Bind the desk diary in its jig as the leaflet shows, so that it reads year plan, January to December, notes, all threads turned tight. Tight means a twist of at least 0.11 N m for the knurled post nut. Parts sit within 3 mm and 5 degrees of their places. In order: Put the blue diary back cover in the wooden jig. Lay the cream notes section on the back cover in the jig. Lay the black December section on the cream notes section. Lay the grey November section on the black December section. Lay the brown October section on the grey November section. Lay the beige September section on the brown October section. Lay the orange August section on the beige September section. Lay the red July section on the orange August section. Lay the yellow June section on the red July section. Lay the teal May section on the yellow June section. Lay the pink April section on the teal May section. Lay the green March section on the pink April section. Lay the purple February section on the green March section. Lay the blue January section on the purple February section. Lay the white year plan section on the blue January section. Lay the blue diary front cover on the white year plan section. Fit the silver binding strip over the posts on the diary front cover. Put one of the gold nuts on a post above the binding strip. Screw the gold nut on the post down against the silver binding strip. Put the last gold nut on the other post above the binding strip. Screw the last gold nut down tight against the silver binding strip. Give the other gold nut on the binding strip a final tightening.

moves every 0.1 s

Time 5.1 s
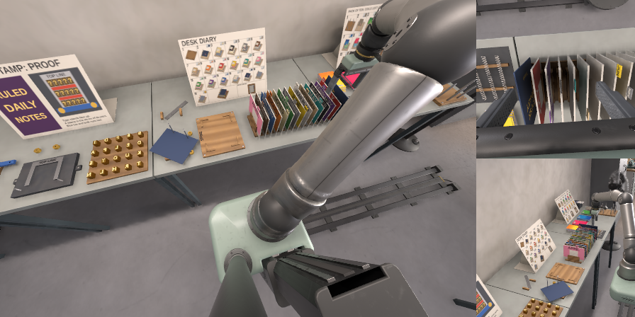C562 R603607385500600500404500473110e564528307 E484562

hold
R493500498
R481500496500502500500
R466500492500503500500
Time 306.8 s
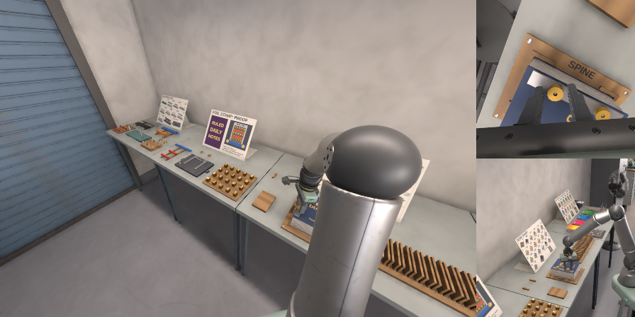C534 R567641363500600500493500600033e543530293 E491534

R500500500500444500500
R500500500499444500500
R500500500499444500500
R500500500500445500500
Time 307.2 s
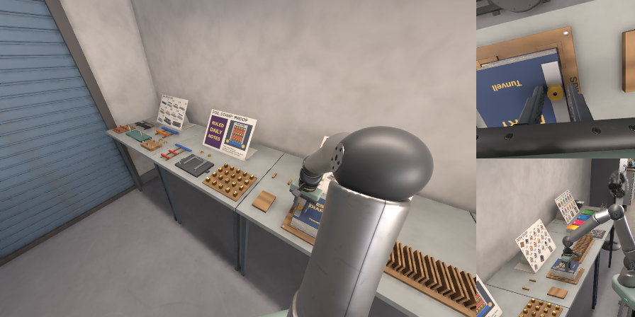C534 R567641362500600500427500568033e545530292 E491534

R500500499500445500500e510500496
R500500500500444500500
R501500500500444500500
R500500500500444500500
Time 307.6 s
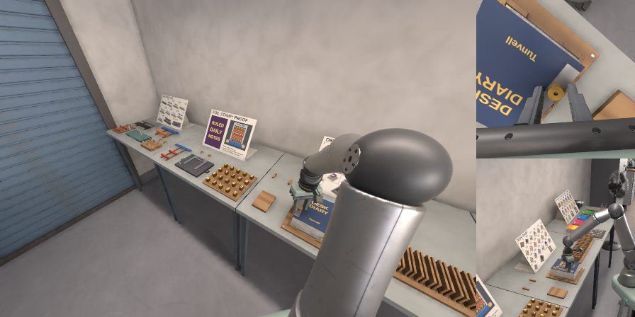C534 R567641362500600500400500490033e549530291 E491534

R500500500500444500500
R500500500500444500500
R500500500500444500500
R500500500500444500500
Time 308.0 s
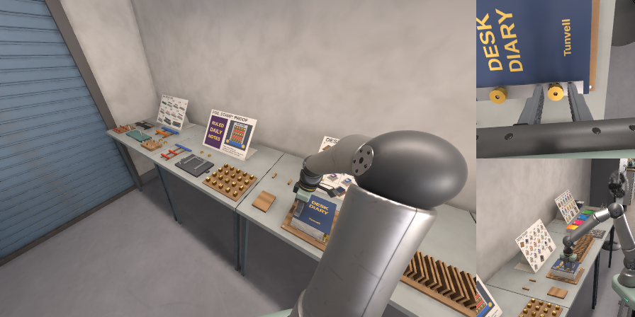C534 R567641362500600500451500413033e552530290 E491534

R500500500500445500500
R500500500500444500500
R500500500500444500500
R500500500500444500500e513502496
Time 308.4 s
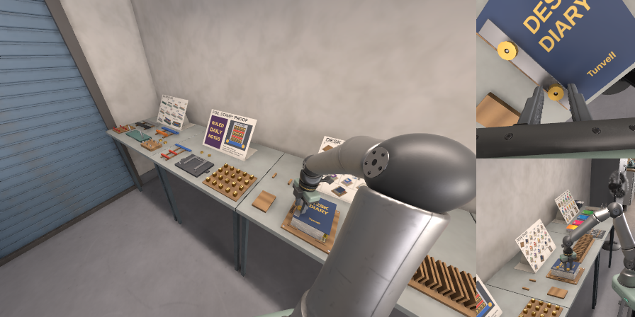C534 R567641362500600500534500406033e556531289 E491534

R500500500500446500500
R501500500500454500500
R500500500500464500500
R500500500500480500500
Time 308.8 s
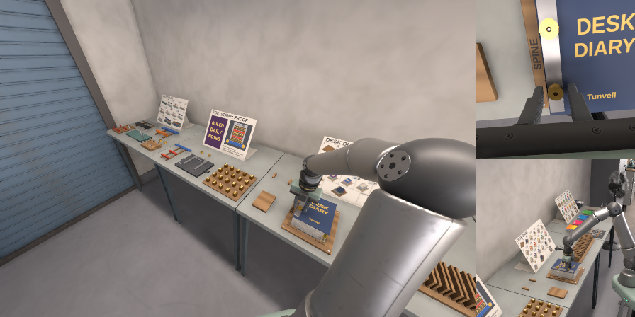C534 R567641362500600500583500444033e561532288 E491534

hold
hold
R500500500500516500479
R500500500500532500500
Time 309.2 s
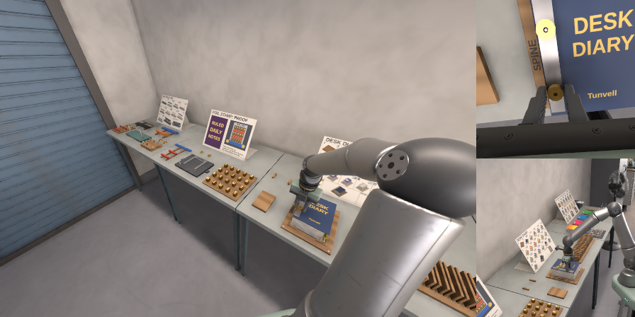C534 R567641362500600500574500433020e560532288 E491534

R500500500500544500500
R500500500500552500500
R500500500500555500500
R500500500500555500500
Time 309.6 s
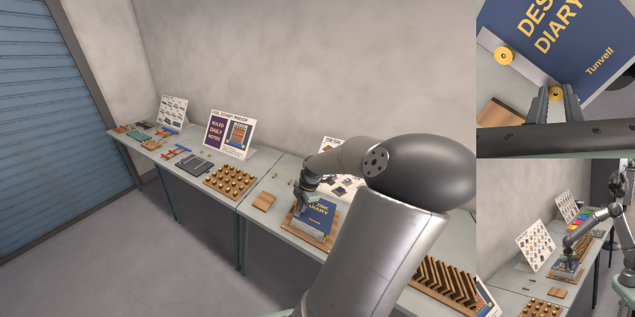C534 R568641362500600500515500401020e556531289 E491534

R500500500500555500500
R500500500500556500500
R500500500500556500500
R500500500500555500500
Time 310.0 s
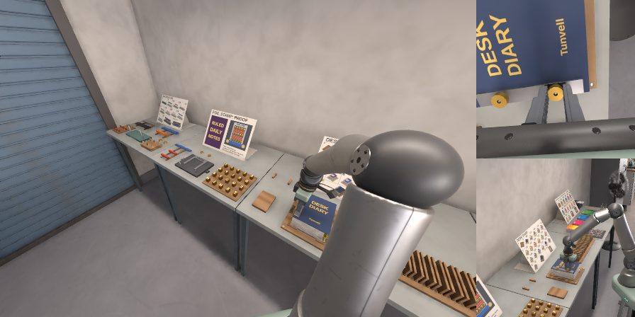C534 R568641362500600500428500430020e552530290 E491534

R500500500500555500500
R500500500500556500500
R500500500500556500500
R500500500500555500500
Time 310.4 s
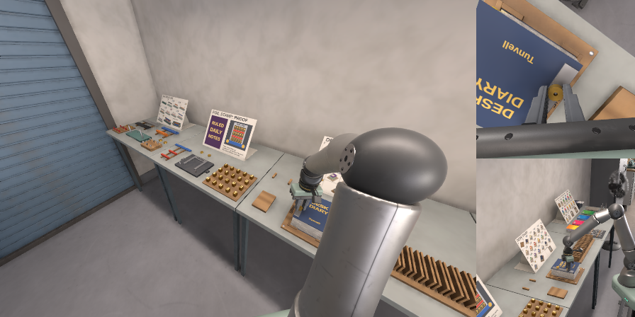C534 R567641362500600500400500508020e548530291 E491534

R500500500500555500500
R500500500500556500500e497500502
R500500500500556500500
R500500500500555500500
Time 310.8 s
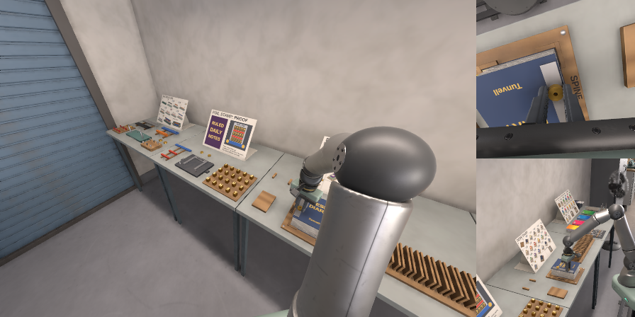C534 R567641362500600500440500580020e546530292 E491534

R500500500500555500500
R500500500500556500500
R500500500500556500500
R500500500500556500500
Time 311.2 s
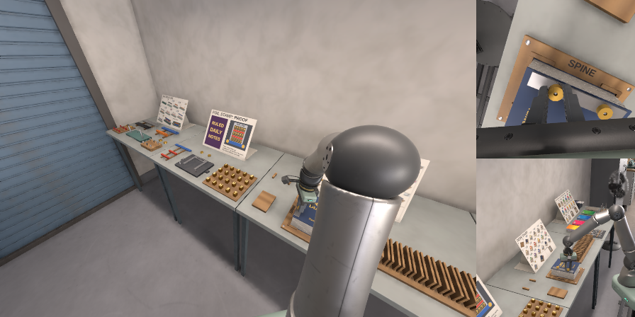C534 R567641362500600500521500598020e543530293 E491534

R500500500500555500500
R500500500500555500500
R500500500500556500500
R500500500500554500500
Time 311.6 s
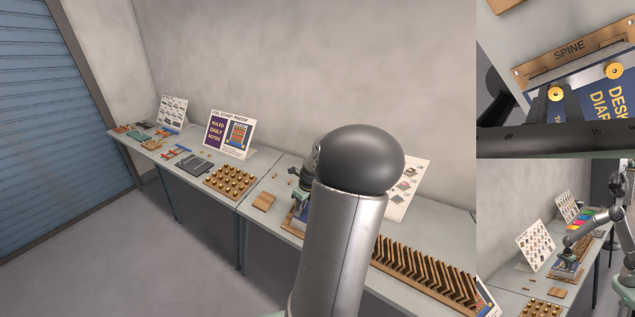C534 R567641362500600500581500558020e539530294 E491534

R500500500500546500500
R500500500500536500500
R500500500500522500500
R500500500500510500500
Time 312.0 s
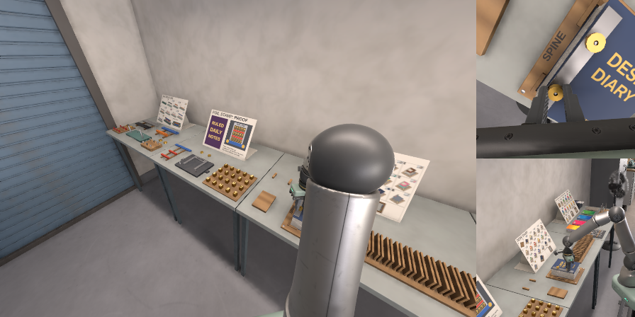C534 R567641363500600500600500506020e537530295 E491534

hold
hold
R500500500500485500513
R500500500500468500500e508499496
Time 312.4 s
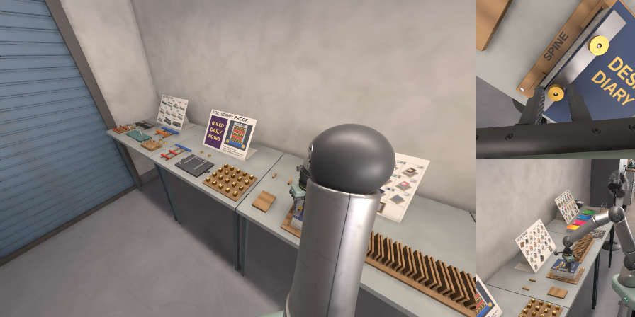C534 R567641363500600500598500520033e537530295 E491534

R500500499500455500500
R501500499500448500500
R500500500500445500500
R500500501500444501500
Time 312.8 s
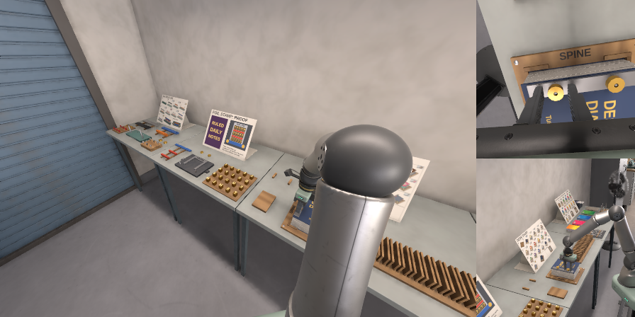C534 R567641362500600500555500584033e541530294 E491534

R500500500500444500500
R500500500500444500500
R500499500500444500500
R500500500500445500500
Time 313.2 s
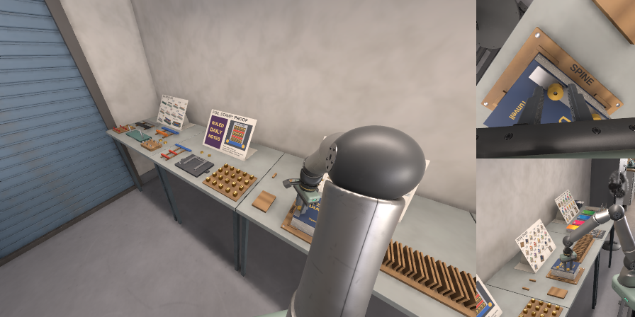C534 R567641362500600500473500596033e544530293 E491534

R499500500500445500500
R500500500500444500500
R500500500500444500500
R500500500500444500500
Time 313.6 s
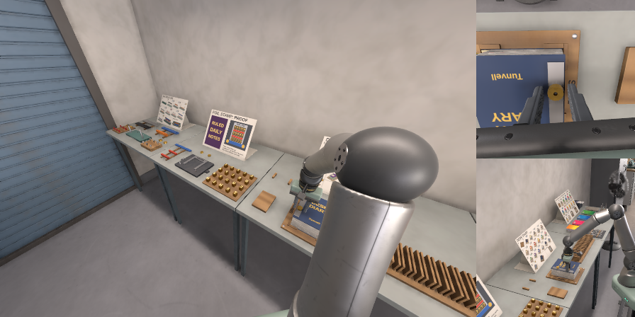C534 R567641362500600500410500543033e546530292 E491534

R500500500500444500500
R500500500500444500500
R500500500500444500500e511501497
R500500500500444500500
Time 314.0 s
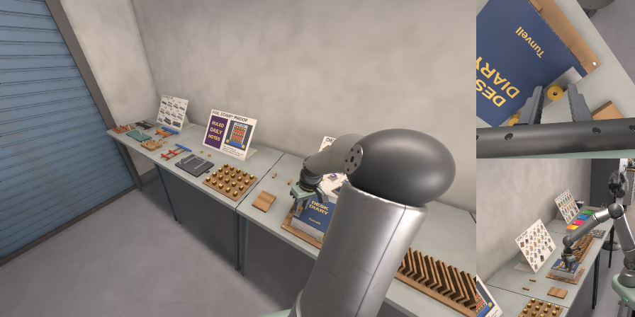C534 R567641362500600500409500460033e550530291 E491534

R501500500500445500500
R499500500500444500500
R500500500500444500500
R500501500500444500500
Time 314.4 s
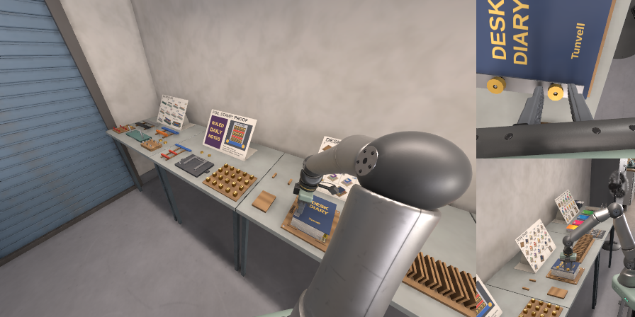C534 R567641362500600500470500405033e553530290 E491534

R500501500500444500500
R500500500500445500500
R500499500501445500500
R500500500501446500500
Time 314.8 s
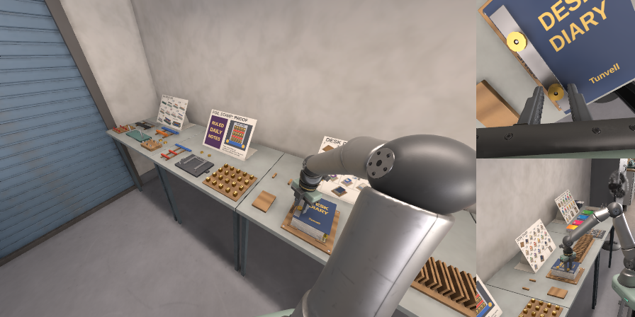C534 R567641362500600500552500414033e557531289 E491534

R500500500500453500500e512503497
R500500500500464500500
R500500500500481500500
R500500500500494500500
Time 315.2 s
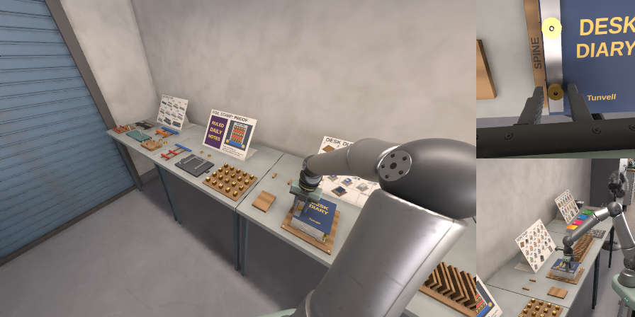C534 R567641362500600500583500445033e561532288 E491534

hold
hold
R500500500500516500479
R500500500500532500500
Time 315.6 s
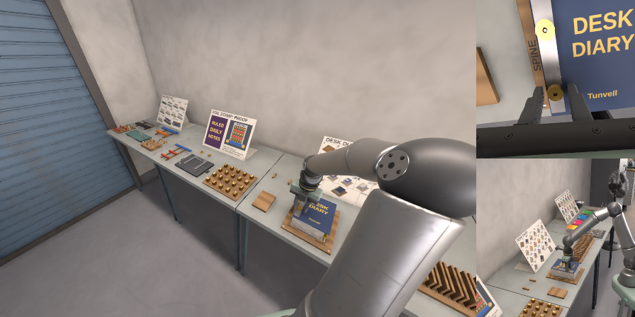C534 R568641363500600500573500432021e560532288 E491534

R499500500500544500500
R499500499500552500500
R499500499500555500500
R499500500500555500500
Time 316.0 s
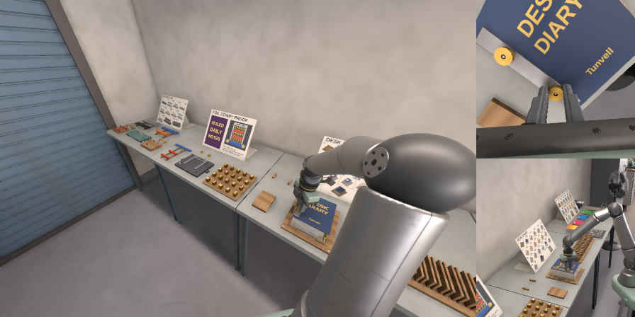C534 R568641362500600500515500401020e556531289 E491534

R499500500500555500500
R499500500500556500500
R499500500500555500500
R499500500500555500500
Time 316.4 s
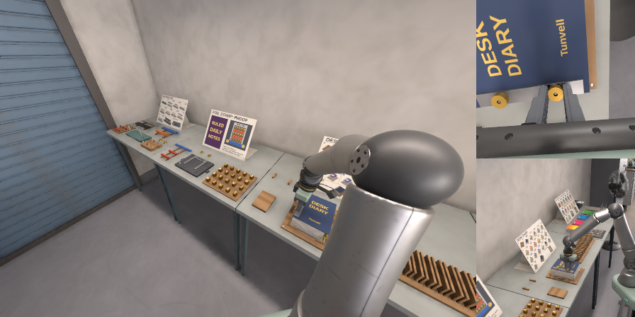C534 R568641362500600500436500423020e551530290 E491534

R499500501500556500500
R500500501500556500500
R500500501500555500500
R500500501500555500500
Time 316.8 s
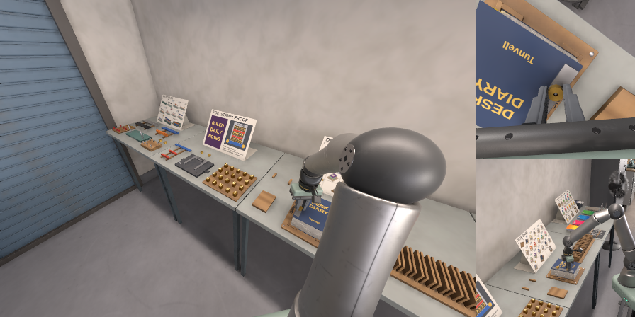C534 R567641362500600500400500508020e548530292 E491534

R500500501500556500500
R500500501501556500500e497500501
R500500501501555500500
R501500501500555500500
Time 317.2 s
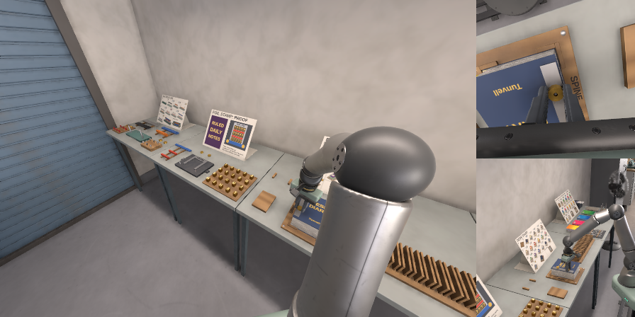C534 R567641362500600500432500573020e546530292 E491534

R501500501500556500500
R501500500500556500500
R501500500500556500500
R501500500500555500500
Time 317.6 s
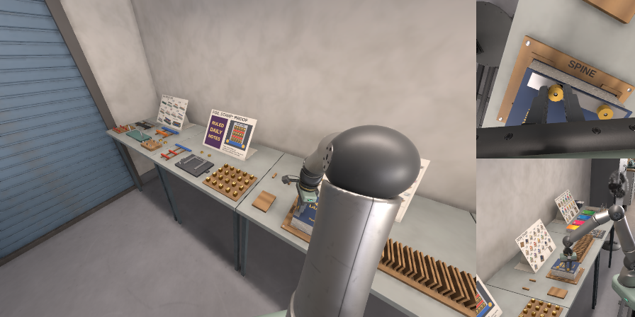C534 R567641362499600500521500598020e543530293 E491534

R501500500500555500500
R501500500500556499500
R501500499500556500500
R501500499500554500500
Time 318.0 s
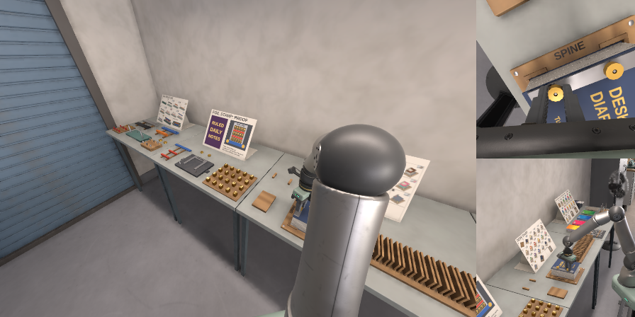C534 R567641363500600500587500549020e540530294 E491534

R501500499499546500500
R500500499499536500500
R500500499500522500500
R500500499500510500500
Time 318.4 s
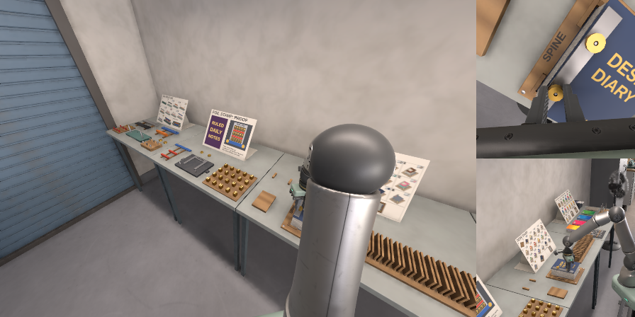C534 R567641363500600501600500506020e537530295 E491534

hold
hold
R500500499499484500513
R500500499499468500500
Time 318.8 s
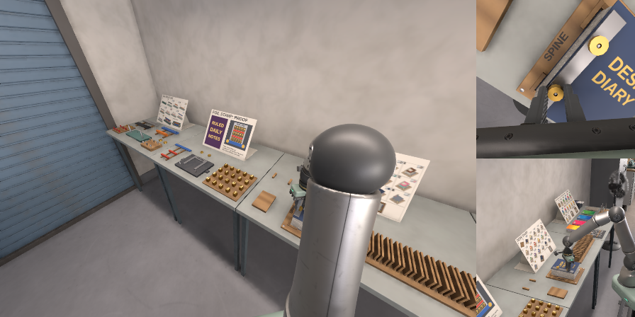C534 R567641363500600500599500513021e538530295 E491534

R500500499500456500500
R500500500500448500500e510499496
R500500500500445500500
R500500500500445500500
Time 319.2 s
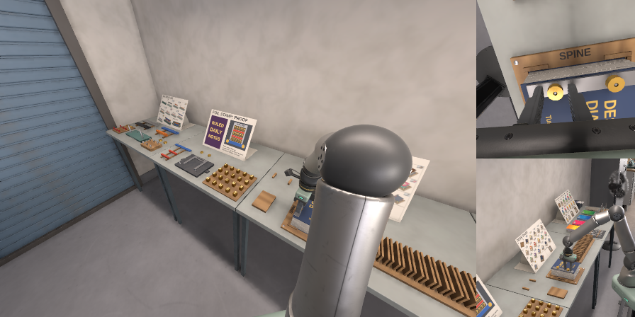C534 R567641362500600500564500577033e541530294 E491534

R499500500500445500500
R500500500500445500500
R501500500500445500500
R500500500500445500500
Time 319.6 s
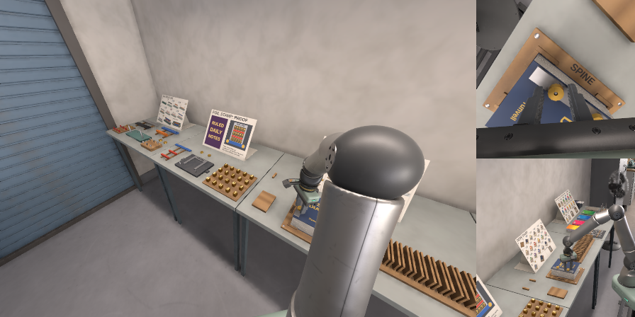C534 R567641362500600500475500597033e544530293 E491534

R500500500500445501500
R500500500500445500500
R500500500500445500500
R499500500500445500500
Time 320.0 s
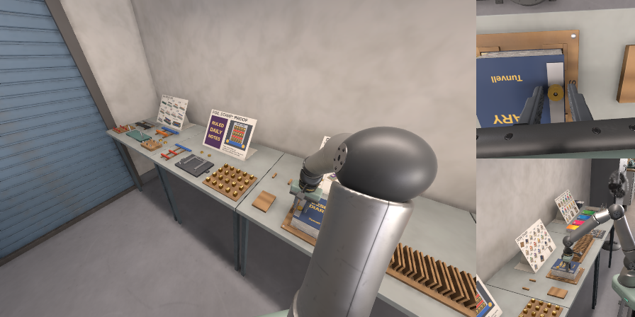C534 R567641362500600500416500555033e546530292 E491534

R500500501500445500500
R500500500500445500500
R500500500500445500500e510501497
R500500500500445500500
